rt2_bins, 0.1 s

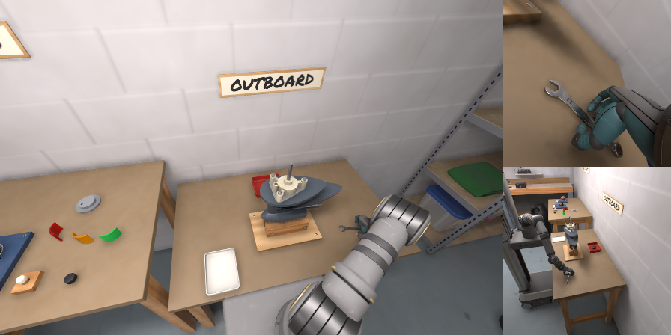R 364 -414 -2, 0 0 -100, 96 -28 0, 15, tips 14 20 90, 14 58 91, 5 36 63. Base. Head -12 44. Camera 20 140 817, 70 -15 -69, -21 -98 0

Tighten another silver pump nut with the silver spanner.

0 128 128 128 128 128 128 206 128 128 128 127 129 128 128 128 128 128 128 128 128 128
